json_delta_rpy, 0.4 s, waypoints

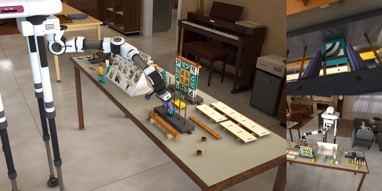R 722 -510 82, 44 -1 -90, 1 100 -1, 53. Base. Camera -172 -1788 883, 45 79 -43, 87 -49 2

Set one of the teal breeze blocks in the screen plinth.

{"arm": {"position": {"x": 4.4, "y": -0.3, "z": -7.5}, "rotation": {"roll": 0.0, "pitch": -0.2, "yaw": 0.4}, "grip": 0.40}}
